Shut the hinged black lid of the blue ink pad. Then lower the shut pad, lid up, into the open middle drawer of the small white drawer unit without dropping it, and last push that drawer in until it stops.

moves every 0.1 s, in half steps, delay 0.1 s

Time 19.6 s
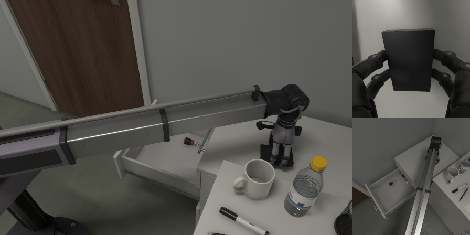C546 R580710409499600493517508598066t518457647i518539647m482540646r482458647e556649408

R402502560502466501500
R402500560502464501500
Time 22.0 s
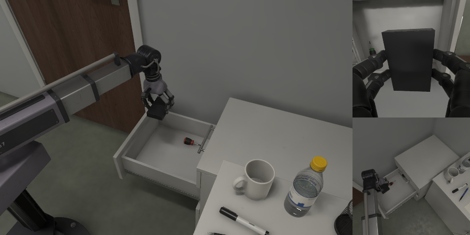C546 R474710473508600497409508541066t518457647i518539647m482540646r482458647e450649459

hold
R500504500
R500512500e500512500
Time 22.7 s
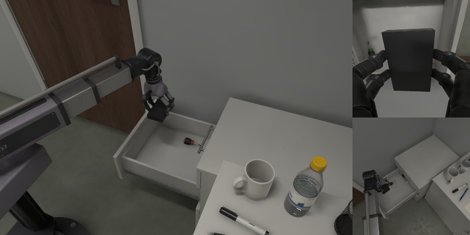C546 R474714473507600497409508541066t518457647i518539647m482540646r482458647e451653459

R500552500e500546500
R500560500e503548499
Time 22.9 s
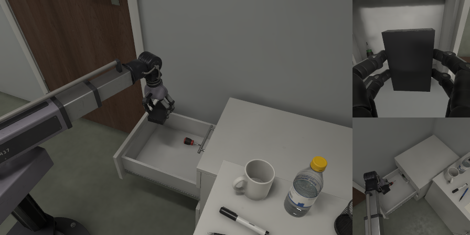C546 R474718473507600497409508541066t518457647i518539647m482540646r482458647e451657459

R500562500e503548499
R500562500e500546500
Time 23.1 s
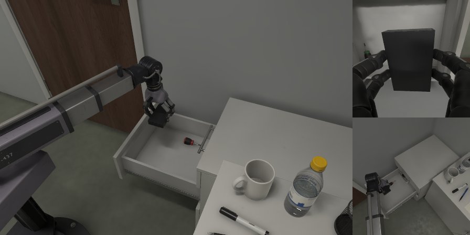C546 R474723473507600497409508541066t518457647i518539647m482540646r482458647e451662459

R500558500e500546500
R500560500e500546500
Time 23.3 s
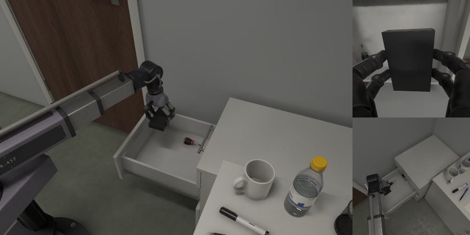C546 R474728473507600497409508541066t518457647i518539647m482540646r482458647e451667458

R500560500e500546500
R500560500e500546500
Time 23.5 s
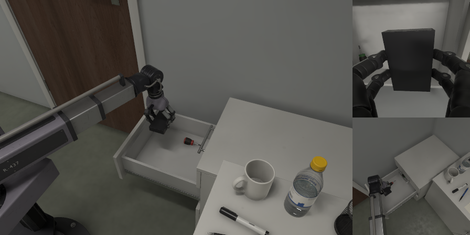C546 R474733473507600497409508541066t518457647i518539647m482540646r482458647e451672458

R500558500e500546500
R500560500e500546500
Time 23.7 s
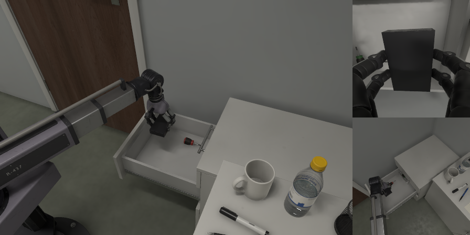C546 R474738473507600497409508541066t518457647i518539647m482540646r482458647e451677458

R500560500e500546500
R500560500e500546500
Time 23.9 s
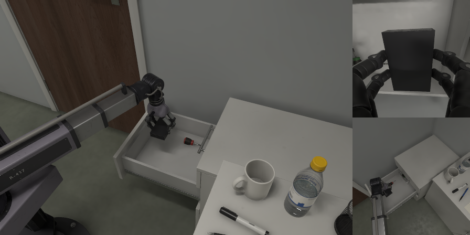C546 R474743473507600497409508541066t518457647i518539647m482540646r482458647e451682458

R500560500e500546500
R500562500e500548500
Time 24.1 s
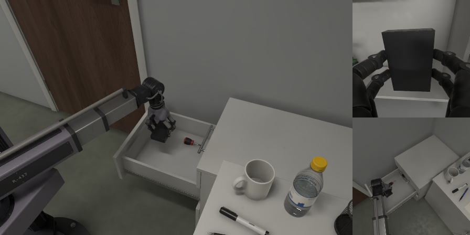C546 R474748473507600497409508541066t518457647i518539647m482540646r482458647e451687458

R500562500e500546500
R500560500e500546500
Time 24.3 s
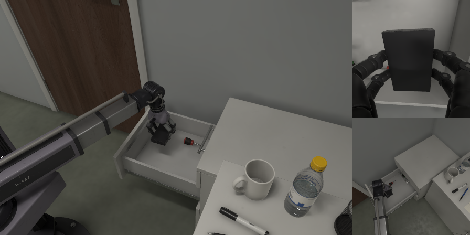C546 R474753473507600497409508541066t518457647i518539647m482540646r482458647e451692458

R500560500e500546500
R500558500e500546500
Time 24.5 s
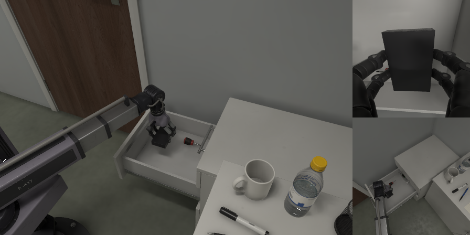C546 R474758473507600497409508541066t518457647i518539647m482540646r482458647e451697458

R500558500e500546500
R500560500e500546500
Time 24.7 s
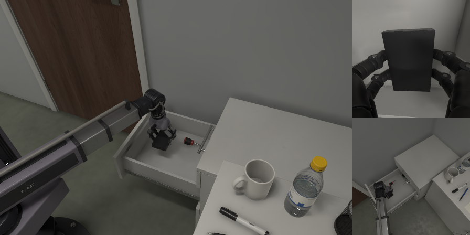C546 R474763473507600497409508541066t518457647i518539647m482540646r482458647e451702458

R500560500e500546500
R500560500e500546500
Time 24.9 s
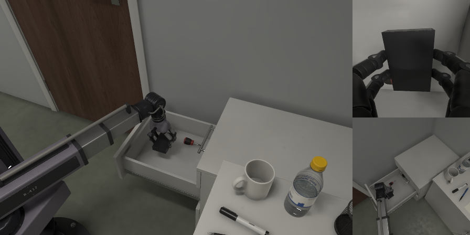C546 R474768473507600497409508541066t518457647i518539647m482540646r482458647e451707458

R500558500e500546500
R500560500e500548500
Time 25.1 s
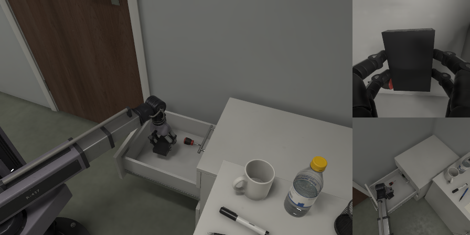C546 R474773473507600497409508541066t518457647i518539647m482540646r482458647e451712458

R500558500e500546500
R500554500e499546502
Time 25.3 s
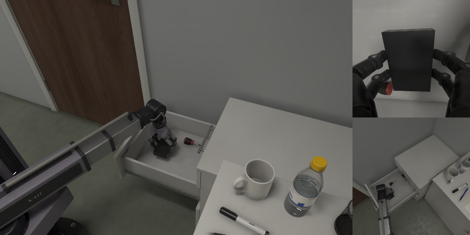C546 R474778473507600497409508541066t518457647i518539647m482540646r482458647e451717458

R500546500e497546501
R500534500e497536501
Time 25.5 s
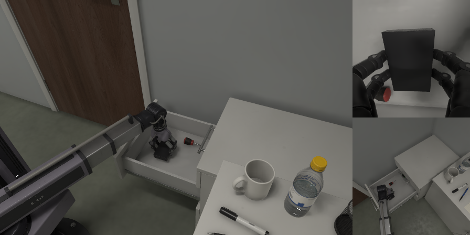C546 R474783473507600497409508541066t518457647i518539647m482540646r482458647e451722458

R500520500e499522502
R500510500e500510500
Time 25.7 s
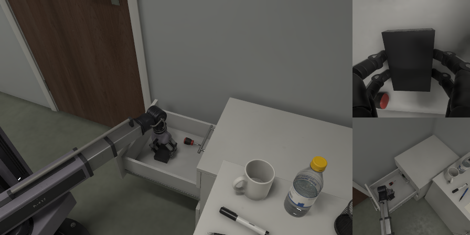C546 R474788473507600497409508541066t518457647i518539647m482540646r482458647e451726459

hold
hold
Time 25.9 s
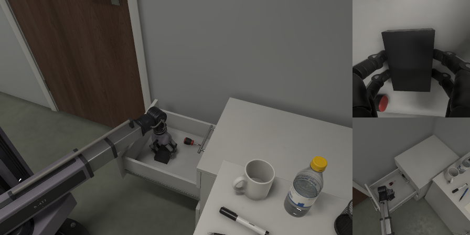C546 R474789473508600497409508541066t518457647i518538646m482539646r482458647e451727459

R500500500
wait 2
Rt500504500i500492499m500491499r500511499
Rt500501500i500499500m500499500r500501500
Rt500499500i500501500m500501500r500499500
Rt500498500i500501500m500502500r500499500
Rt500498500i500502500m500502500r500498500
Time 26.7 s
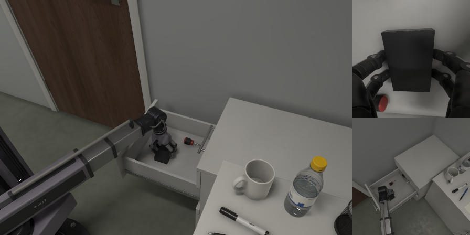C546 R474789473508600497409508541070t518455647i518540646m482541646r482456647e451727459

Rt500497500i500503500m500502500r500498500
Rt500492500i500512500m500510500r500491500
Rt500494500r500493500
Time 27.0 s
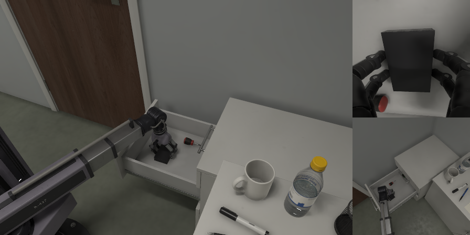C546 R474789473508600497409508541073t518453647i518542646m482543646r482454647e451727459

Rt500497500i500508500
hold
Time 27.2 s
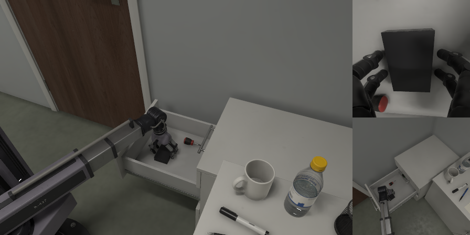C546 R474789473507600497409508541087t518448647i518550647m482550646r482449647e451727459

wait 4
R500498500
R500488500e500488500
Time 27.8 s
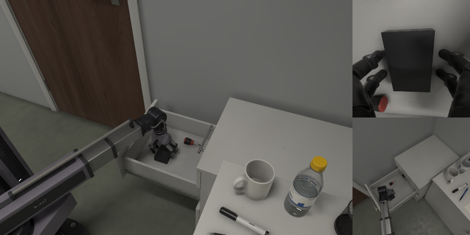C546 R474789473507600497409508541087t518448647i518552647m482551646r482448647e451727459

R500474500e500474500
R500460500e500462500
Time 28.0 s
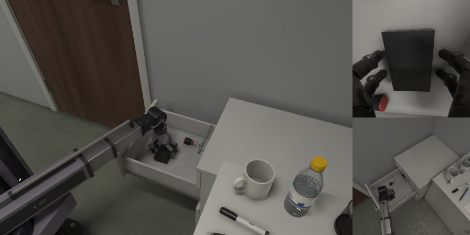C546 R474788473507600497409508541087t518448647i518552647m482551646r482448647e451727459

R500448500e499454502
R500440500e497454501
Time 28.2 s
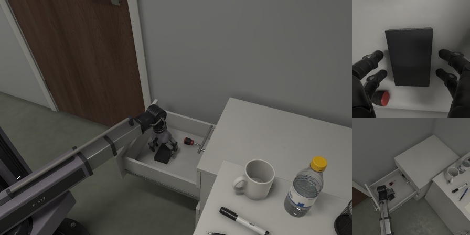C546 R474784473507600497409508541087t518448647i518552647m482551646r482448647e451723459

R500440500e497454501
R500440500e497454501
